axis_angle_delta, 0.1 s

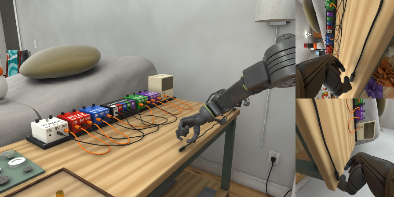R 571 -189 787, 2 -64 -76, 100 4 0, 7, tips 15 25 90, 15 53 92, 5 37 62, -8 34 56, -18 32 50. L 576 384 787, 1 64 -77, -100 1 0, 7, tips 14 -25 90, 15 -53 92, 5 -36 62, -8 -34 55, -18 -33 50. Base. Camera 236 1040 1135, 59 -77 -25, -79 -61 -1

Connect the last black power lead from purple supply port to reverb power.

right position: 0.0 0.0 -2.2; rotation: -0.04 0.00 -1.00 1.1; thumb: 0.0 0.0 0.0; index: 0.0 0.0 -0.1; middle: 0.0 0.0 0.0; ring: 0.0 0.0 0.0; little: 0.1 0.0 0.0
left position: -0.1 0.0 -2.1; rotation: 0.05 -0.05 -1.00 1.1; gripper: 0.7; thumb: 0.0 0.0 0.0; index: 0.0 0.0 0.0; middle: 0.0 0.0 0.0; ring: 0.0 0.0 0.0; little: 0.0 0.0 0.0
base: 0.0 0.0 0.0
